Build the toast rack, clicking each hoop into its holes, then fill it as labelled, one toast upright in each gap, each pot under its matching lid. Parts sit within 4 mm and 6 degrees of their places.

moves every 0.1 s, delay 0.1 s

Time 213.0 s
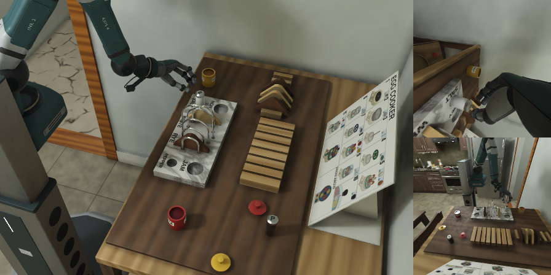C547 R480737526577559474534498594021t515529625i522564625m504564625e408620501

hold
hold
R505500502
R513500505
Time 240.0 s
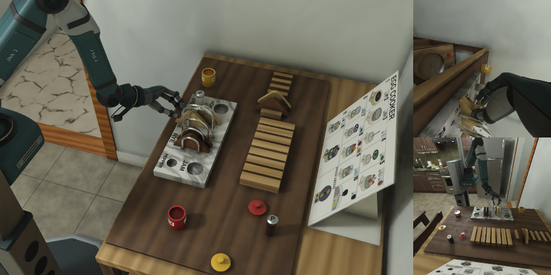C547 R471747506579557479527498596020t515529625i522564626m504564626e405628479

R494510510502499501500
R496507508502499501500
R498504504
hold
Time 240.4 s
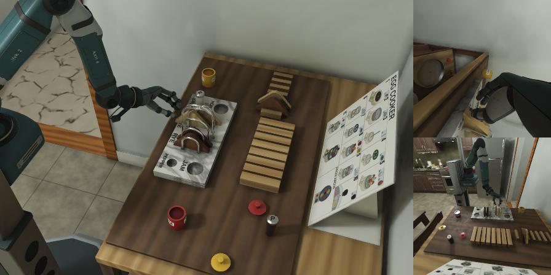C547 R468751510579559482525495597020t515529625i522564626m504564626e407631483

hold
hold
R502500500
R504500500
R508500498499501500500
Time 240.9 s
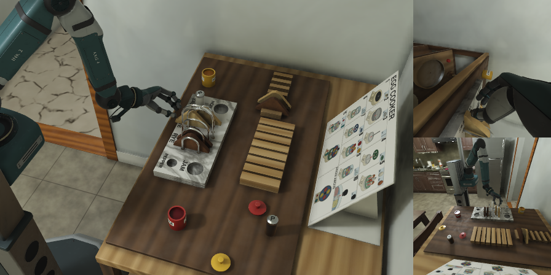C547 R469751511579559482525495597020t515529625i522564626m504564626e407632483

R511500497499501499500
R514500497498501499500
R514500497498501499500
R512500497
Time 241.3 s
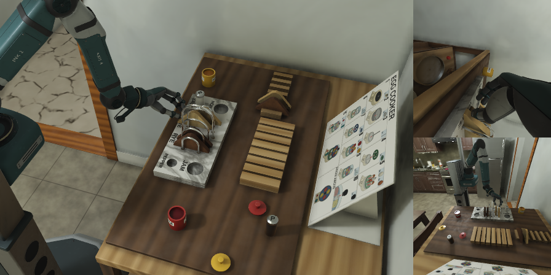C547 R474751509579558480526497596020t515529625i522564626m504564626e409633482

R510500497499501499500
R507500497
R505500498
hold
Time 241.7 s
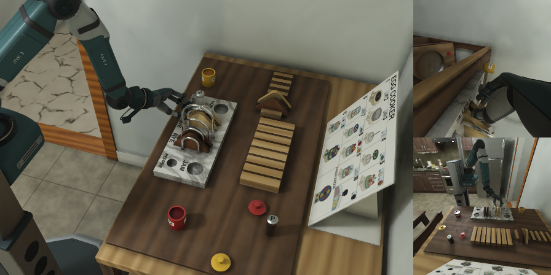C547 R477751508579557478527498596020t515529625i522564626m504564626e410633481

hold
hold
R497498501
R495496502
R494491504501499501500
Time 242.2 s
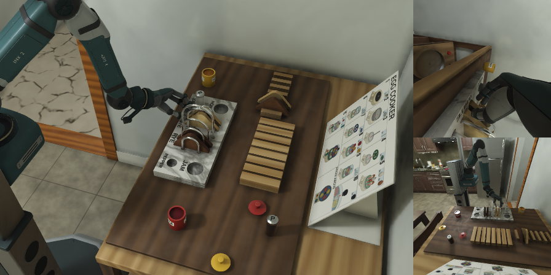C547 R477751508579557479527498596020t515529625i522564626m504564626e409632481

R496486507
R506479510501500502500
R518475512
R531474514500501502500
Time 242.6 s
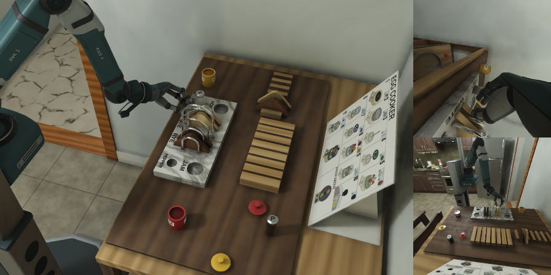C547 R478744512578559480527497596020t515529625i522564626m504564626e404627479

R542476516500501502500
R548481517500502502500
R550487517499502502500
R551493518499501502500
